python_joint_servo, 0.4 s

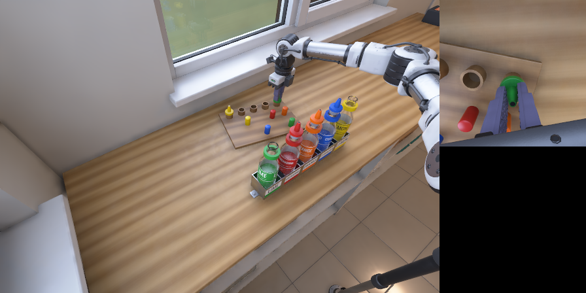R joints 50 84 -97 72 -93 81 -172, 843 -145 55, 1 0 -100, 26 -97 0, 14. Torso joints 689. Base. Camera 248 426 661, 59 -28 -76, -47 -88 -4
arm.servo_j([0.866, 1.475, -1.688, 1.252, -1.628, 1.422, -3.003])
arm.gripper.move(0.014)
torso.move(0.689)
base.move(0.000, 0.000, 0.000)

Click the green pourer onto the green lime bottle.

arm.servo_j([0.869, 1.486, -1.681, 1.259, -1.620, 1.432, -3.001])
arm.gripper.move(0.000)
